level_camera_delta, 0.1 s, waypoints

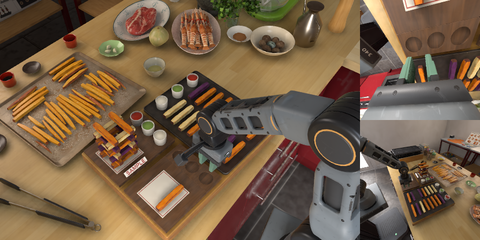R 79 822 517, -1 100 -1, -71 0 71, 26. Camera 930, 0 78 63, 100 1 0

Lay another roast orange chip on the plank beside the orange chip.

R566513553500499500500
